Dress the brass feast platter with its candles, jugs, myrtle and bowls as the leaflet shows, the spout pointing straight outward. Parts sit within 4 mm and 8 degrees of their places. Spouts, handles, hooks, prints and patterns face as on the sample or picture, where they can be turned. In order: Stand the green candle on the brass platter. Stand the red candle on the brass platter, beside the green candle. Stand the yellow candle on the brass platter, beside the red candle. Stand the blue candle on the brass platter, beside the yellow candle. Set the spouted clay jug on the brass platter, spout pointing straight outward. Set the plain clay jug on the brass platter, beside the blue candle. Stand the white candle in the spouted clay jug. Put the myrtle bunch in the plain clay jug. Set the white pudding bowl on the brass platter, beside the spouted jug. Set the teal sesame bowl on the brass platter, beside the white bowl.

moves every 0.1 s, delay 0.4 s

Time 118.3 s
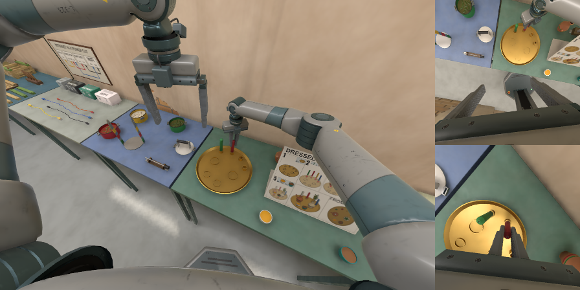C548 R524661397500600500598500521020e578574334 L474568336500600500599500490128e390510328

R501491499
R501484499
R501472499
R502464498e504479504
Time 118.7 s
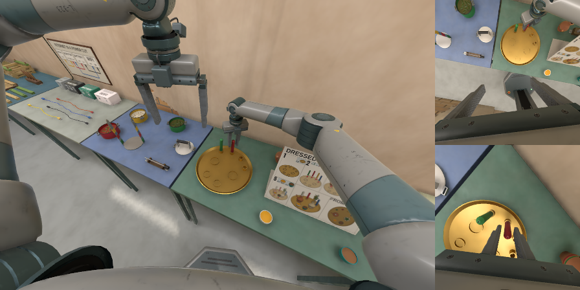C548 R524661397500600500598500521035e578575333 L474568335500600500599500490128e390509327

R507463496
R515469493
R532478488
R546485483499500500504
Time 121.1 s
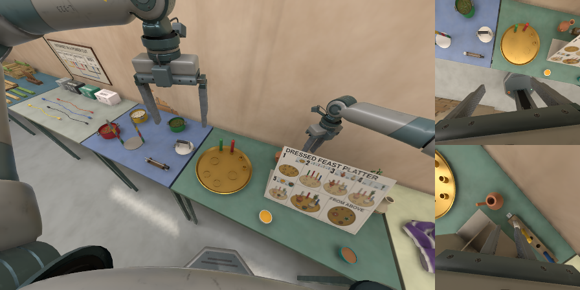C548 R618643368500600500598500521039e648560291 L474568336500600500599500490128e390509328

R511506496
R504502498
hold
hold
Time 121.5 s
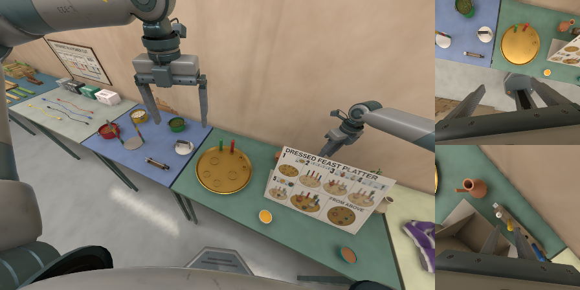C548 R636645363499600500598501521039e654559282 L474568336500600500599500490128e389510328

hold
hold
hold
R497499499
R496499500
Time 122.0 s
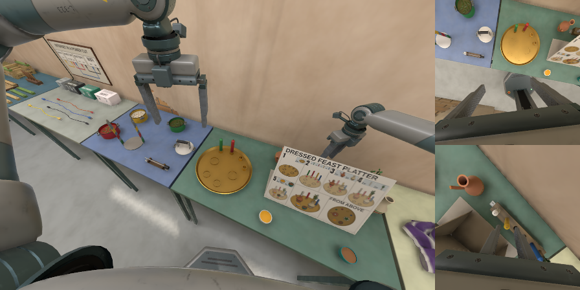C548 R638646362500600500598500521039e655560280 L474568336500600500599500490128e390510328

hold
hold
R499498499
hold
hold
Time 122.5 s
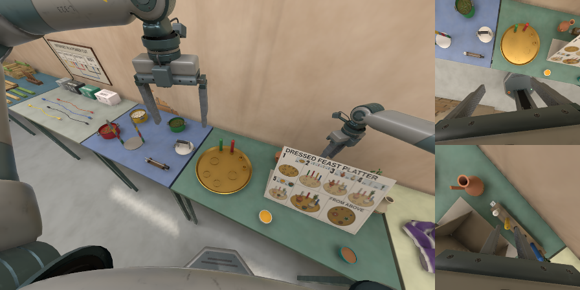C548 R638646363500600500598500521039e654560281 L474568336500600500599500490128e390510328

R499505499
R499514499
R499525499
R499532499
R499531499
R499524499
hold
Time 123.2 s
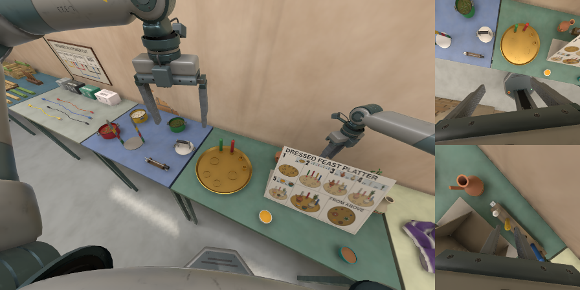C548 R638648363500600500598500521039e654561281 L474568336500600500599500490128e390510328

R499504499
hold
R499499499500501500461
hold
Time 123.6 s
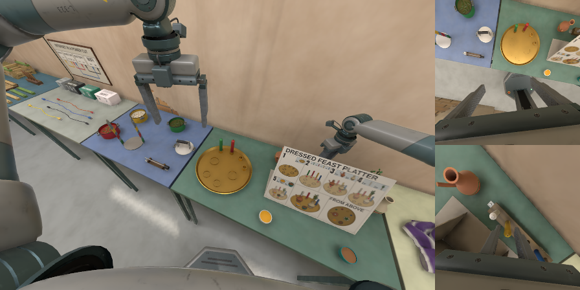C548 R637659363500600500598500521039e653566282 L474568336500600500599500490128e390510328

hold
hold
hold
hold
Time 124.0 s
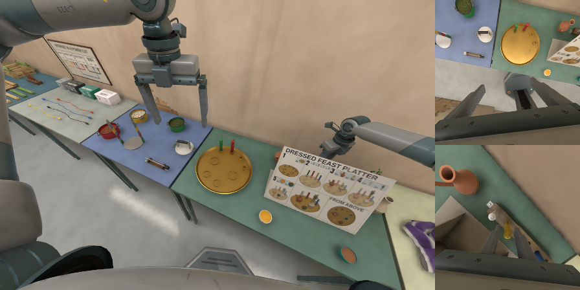C548 R638661363500600500598500521039e652566283 L474568336500600500599500490128e390510328

R499492499
R499483499
R499471499e502486501
R498464499
R491464498498500499500
R481470496496499499500
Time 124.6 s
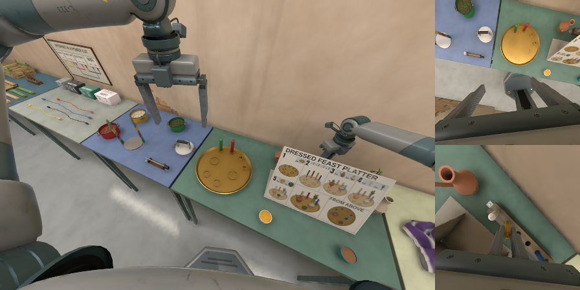C548 R638660363500600500598500520018e652566282 L474568336500600500599500490128e390510328

R465476494493499499500
R451479495491500498500
R441481497491500498500
R438482501493500498500e476495536
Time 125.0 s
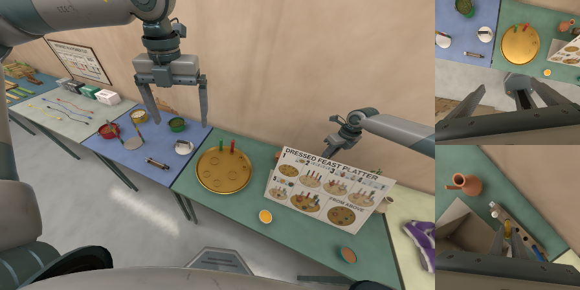C548 R637650363500600500598500520018e654561281 L474568336500600500599500490128e390510328

R437483507497500500500e476494534
R438484511500500501500e475495533
R438486516503500501500e474497532
R438488518505500501500e473498531
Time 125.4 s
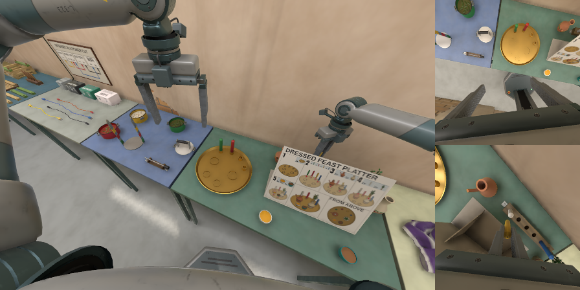C548 R622642361502600490598500521018e650559289 L474568336500600500599500490128e390510328

R437494520505500501500
R438498520505500502500
R438505519
R439510517503500501500
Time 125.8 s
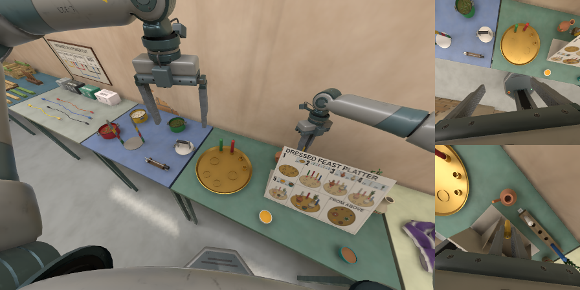C548 R600637365502599489598500521018e642557300 L474568336500600500599500490128e390510328

R439514516e458510531
R440517515502499501500e456510530
R440518516503500501500
R441520516503500501500
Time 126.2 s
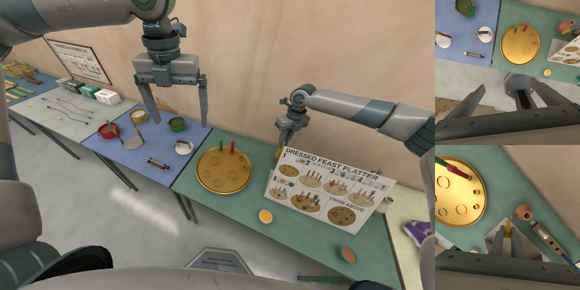C548 R578636372501600494598500521018e631558311 L474568336500600500599500490128e390509328

R444521516503500501500
R451522514503500501500
R464520510
R479517506502500500500
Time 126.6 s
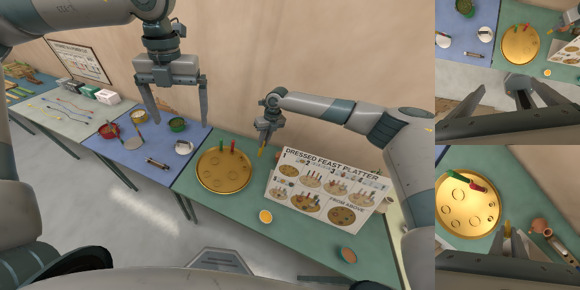C548 R557642379501600496598500521018e616561321 L474568336500600500599500490128e390509328

R491510502
hold
R500500499
hold
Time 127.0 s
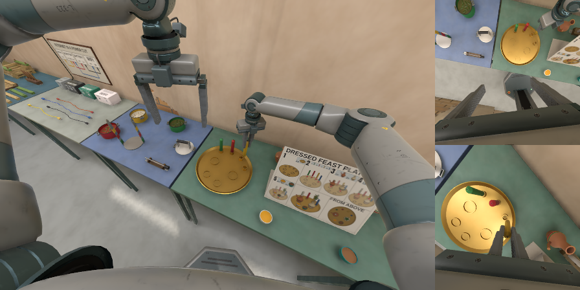C548 R539650384500600499598500521018e601567328 L474568336500600500599500490128e390509327

hold
hold
hold
R501499498
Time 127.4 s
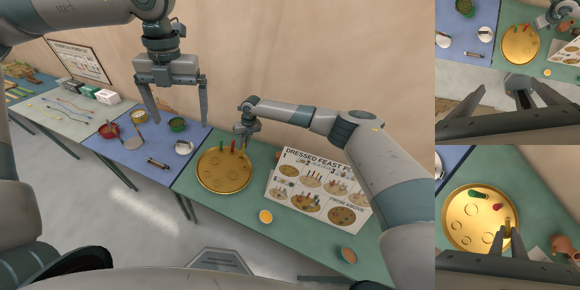C548 R536653385500600500598500521018e599569329 L474568336500600500599500490128e390509327

R502499498
hold
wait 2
R500504499
R500510499
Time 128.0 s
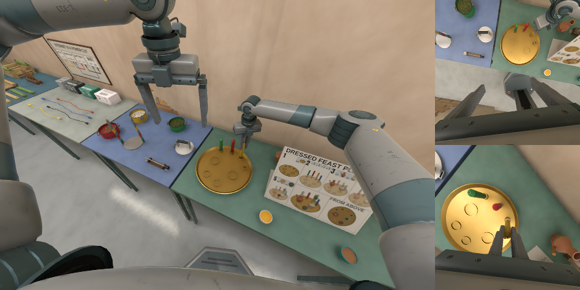C548 R537653385500600500598500521018e599569329 L474568336500600500599500490128e390509327

R500517499
R500521499
R500520499e495509499
R501517498
R501511498
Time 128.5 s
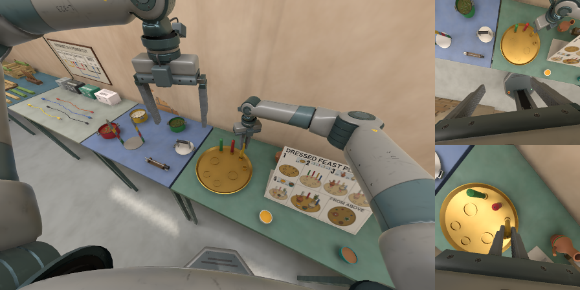C548 R537654385500600500598500521018e599570328 L474568336500600500599500490128e390509327

hold
hold
hold
R501503499
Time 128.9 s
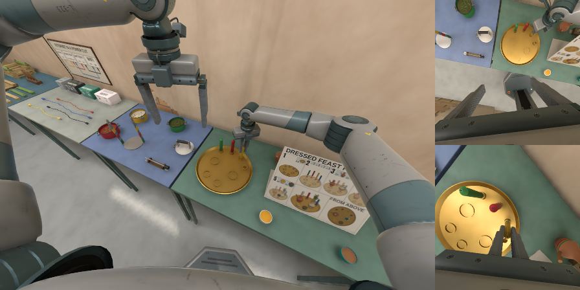C548 R537661385500600500598500521018e597573328 L474568336500600500599500490128e390509328

R501501499500500500517
R501500499
hold
hold
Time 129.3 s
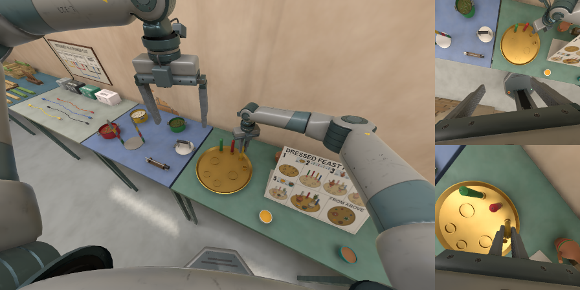C548 R537661385500600500598500521018e597573329 L474568336500600500599500490128e390510328

R500496498
R500491498
R500484499
R501472499
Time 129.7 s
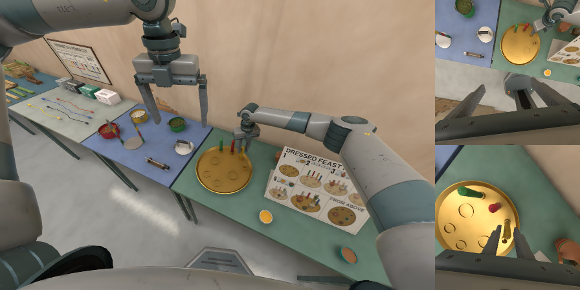C548 R537662385500600500598500521035e597573328 L474568336500600500599500490128e390509327

R502463499
R508462497500499500500
R517469494500498500500
R534478491500496500500e529487489
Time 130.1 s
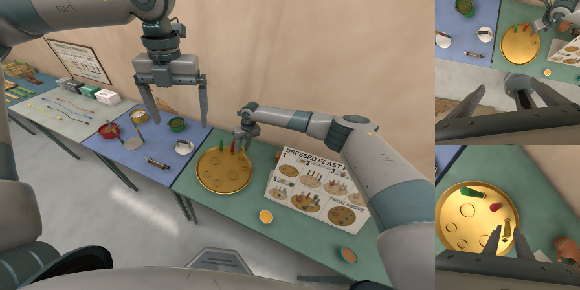C548 R537659385500600500598500521035e598572328 L474568336500600500599500490128e390509328

R549484488501494500504e541487482
R559489485501493501500e548489476
R563493484500492501500
R563495483500492500500
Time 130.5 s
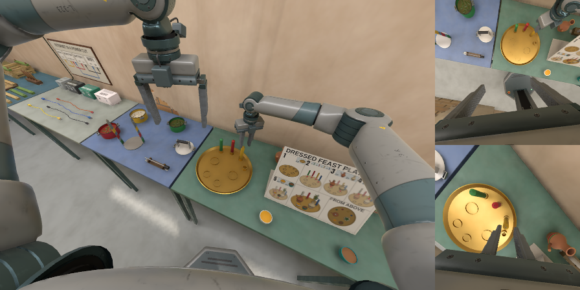C548 R539647384500600500598500522035e602566328 L474568336500600500599500490128e390509327

R563497483500492500500
R563498483500492500500
R563499483500492500500
R563499483500492499500e535495466
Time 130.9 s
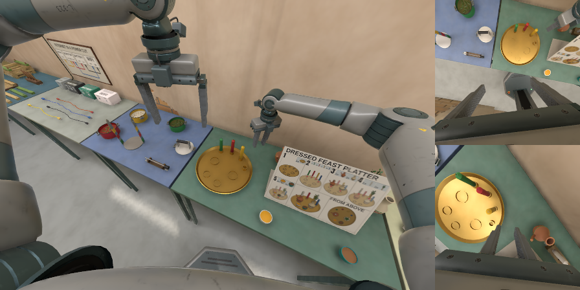C548 R558642380499600501595500530039e619561320 L474567336500600500599500490128e390509327

R563499482500492499500e531494468
R563499481500492499500e529496467
R562500481499492500500e527498466
R561500480500491500500e525496467
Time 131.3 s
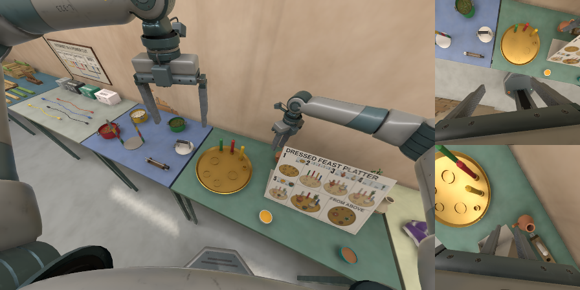C548 R581642374499600502592501539039e634561307 L474567336500600500599500490128e390509328

R561500480500491500500
R562500479500491499500
R562500479500492499500
R561500479499492499500
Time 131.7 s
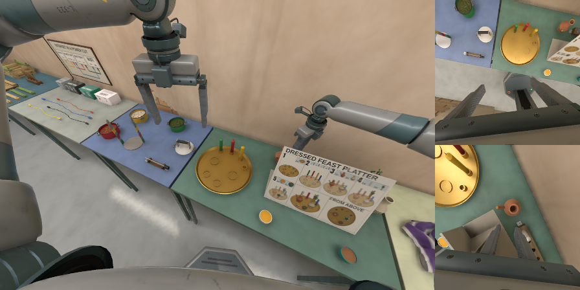C548 R603642368499600501587500549039e646559294 L474568336500600500599500490128e390510328

R561500479499492499500
R560499479500491499500
R561499478500491499500e511495475
R561499479500491499500
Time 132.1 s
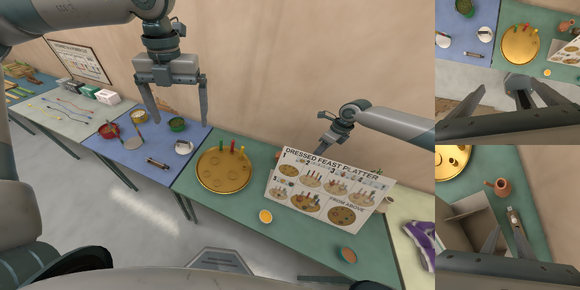C548 R625642361499600501581500558039e654558281 L474567336500600500599500490128e390509328

R561499479500492499500
R558501480500492499500
R554504482500493499500
R540507486500494499500
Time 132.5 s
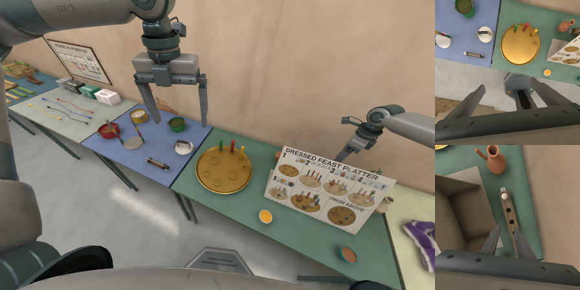C548 R647643354499600500575500566039e659557271 L474567336500600500599500490128e390509328

R525508491
R512505495500498499500
hold
hold
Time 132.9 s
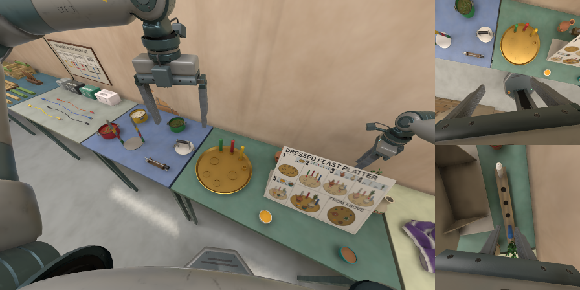C548 R669644347499600500568500574039e662557264 L474568336500600500599500490128e389510328

hold
hold
hold
hold
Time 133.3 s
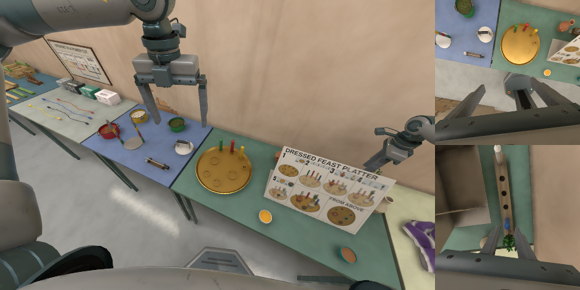C548 R676646345500600500565500576039e662558263 L474568336500600500599500490128e389510328

R497498500
hold
hold
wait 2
R499505499
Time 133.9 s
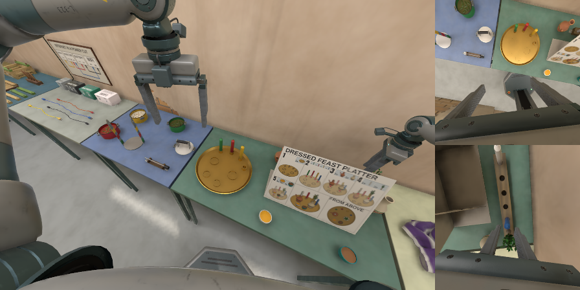C548 R676647345500600500565500576039e662558263 L474568336500600500599500490128e389510328

R498513499
R498525499
R498532499
R499531499e495510511
R499523499
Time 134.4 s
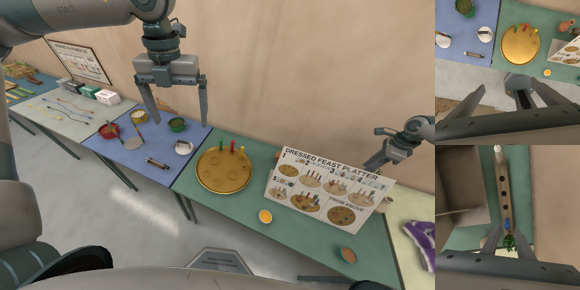C548 R675647345500600500565500576039e662558263 L474568336500600500599500490128e389510328

R499512499
hold
hold
R499498499500500500461
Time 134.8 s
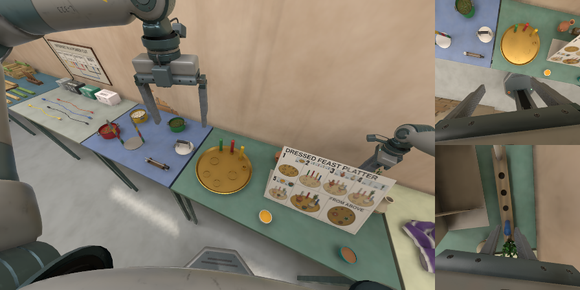C548 R675657345500600500565500576039e661562265 L474568336500600500599500490128e389510328

hold
hold
hold
hold
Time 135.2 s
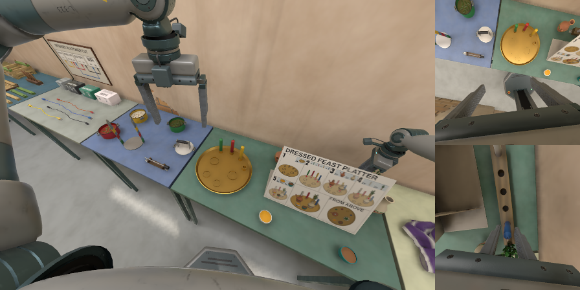C548 R675661345500600500565500576039e660563266 L474568336500600500599500490128e389510328

hold
R499491499
R499483499
R499472499
R497465499
R492466501
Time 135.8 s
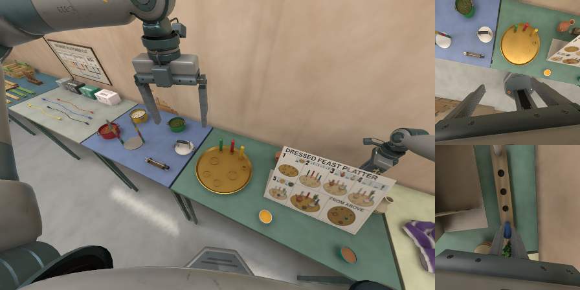C548 R675661345500600500565500576018e660563266 L474568336500600500599500490128e389510328

R483472503
R467480509
R452484512
R442487516500501500500e494495519
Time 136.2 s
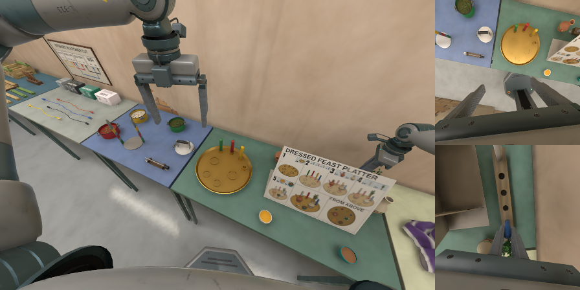C548 R675653345500600500565500576018e661560264 L474568336500600500599500490128e389510328

R438488517
R437488517
R437489517
R438489516
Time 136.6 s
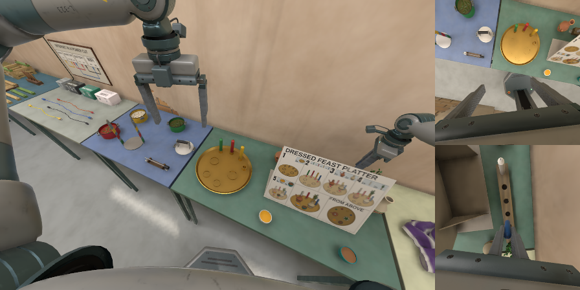C548 R665645348500600500565500576018e661558265 L474568336500600500599500490128e389510328

R437488517500501500500
R437488517e483498534
R437488517e480498537
R437489517500501501500e478497538
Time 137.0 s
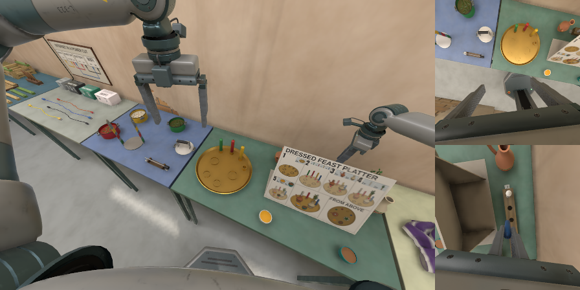C548 R644641354501600500566500575018e659557272 L474568336500600500599500490128e390510328

R436490517
R436492516
R436493516
R436496515
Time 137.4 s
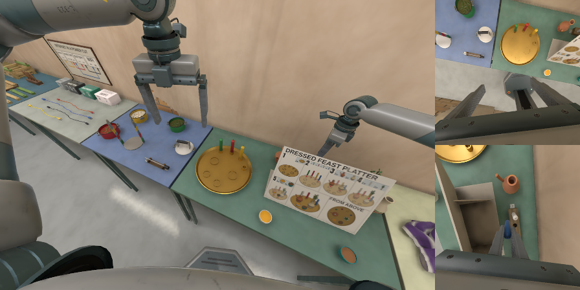C548 R622638361501600500567500575018e654556283 L474568336500600500599500490128e390510328

R436499514501500501500e466502539
R436502511
R435505509
R435510504
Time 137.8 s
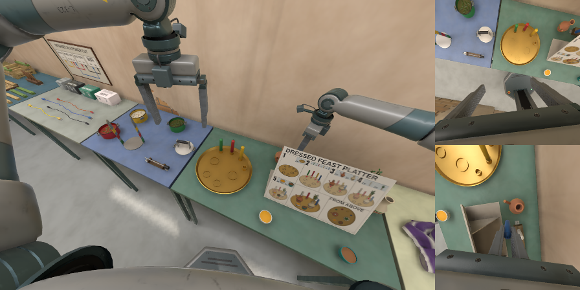C548 R599635367500600500567500574018e645556296 L474568336500600500599500490128e390510328

R436514500501499501500
R438518495e463513527
R440522491500498501500e464513524
R446525489
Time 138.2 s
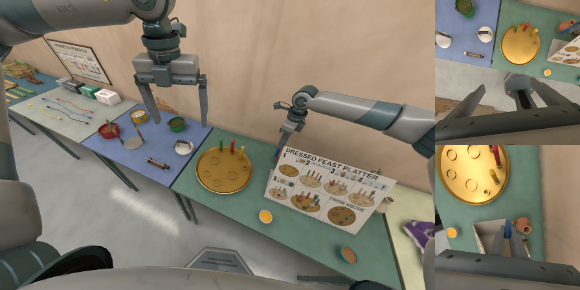C548 R577635372500600500567500574018e633557309 L474568336500600500599500490128e390509328

R452528488500498500500
R466525490
R480520493500499500500
R492512496
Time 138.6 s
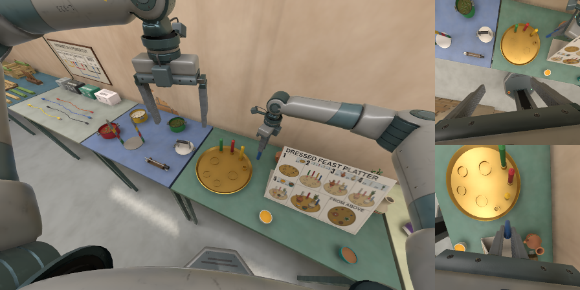C548 R554642371499600501566500575018e621561318 L474568336500600500599500490128e390509327

hold
hold
hold
hold
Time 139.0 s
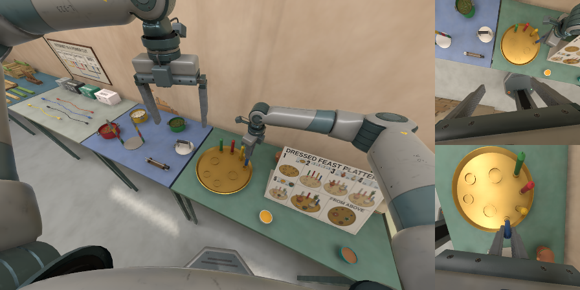C548 R541651368500600500565500576018e612567323 L474568336500600500599500490128e390509327

hold
hold
R502499499
hold
hold
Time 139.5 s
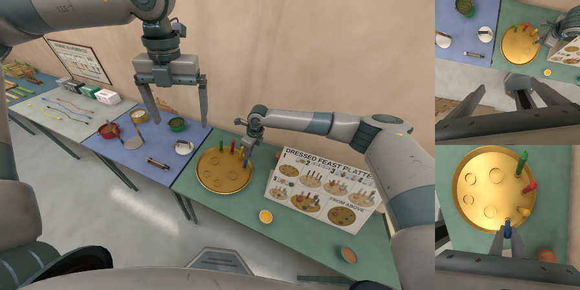C548 R540653368499600500565500576018e611568323 L474568336500600500599500490128e390509328

hold
R500504499
R499510499500500499500
R499518498
R500521499
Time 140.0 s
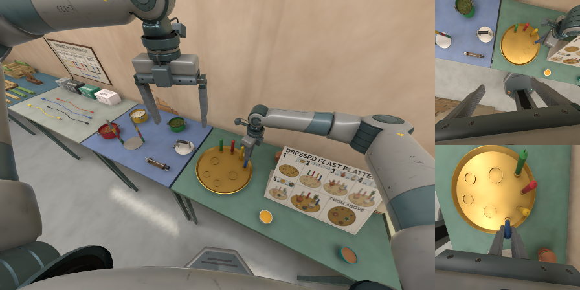C548 R540653368499600500565500576018e611568323 L474568336500600500599500490128e390509328

R501520499
R501517499
R501512498
hold
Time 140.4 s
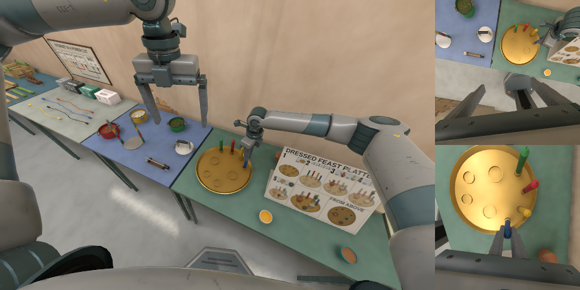C548 R540656368500600500565500576018e610570323 L474568336500600500599500490128e390509328

hold
hold
R501503499
R501501499500500500517
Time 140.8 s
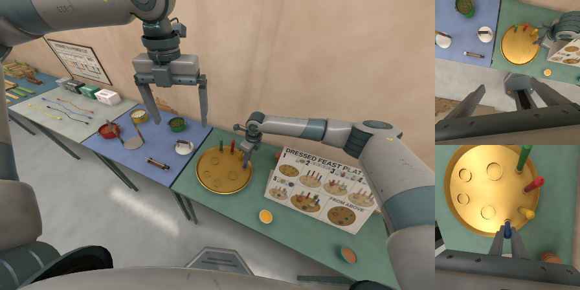C548 R540661368500600500565500576018e610573323 L474568336500600500599500490128e390510328

R501500499
hold
hold
R500496498
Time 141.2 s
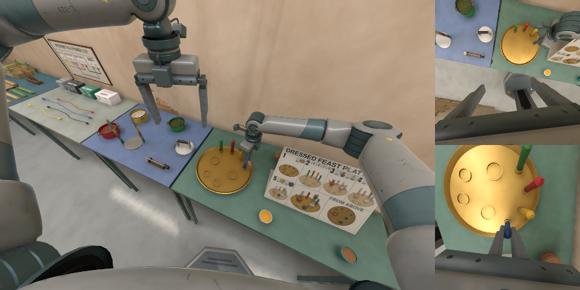C548 R540661368500600500565500576018e610573323 L474568336500600500599500490128e390510328

R500492498
R500485499
R500473500e503483502
R501464499
